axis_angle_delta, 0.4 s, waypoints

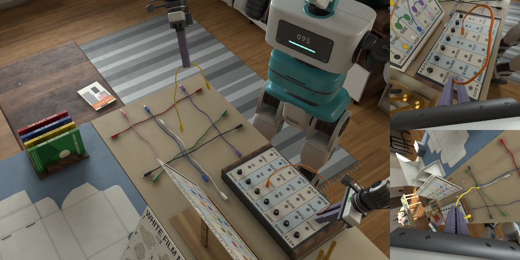R 452 -261 398, 36 50 -79, -69 -43 -59, 2. L 490 323 79, 11 -50 -86, -98 -21 0, 11. Base. Camera 1320 452 1325, -53 -41 -75, -62 79 0

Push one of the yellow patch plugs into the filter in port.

right position: 0.1 0.0 0.0; rotation: -0.24 0.42 -0.87 0.2; gripper: 0.0
left position: 0.0 0.0 0.0; rotation: 0.93 0.38 -0.01 0.3; gripper: 0.0
base: 0.0 0.0 0.0
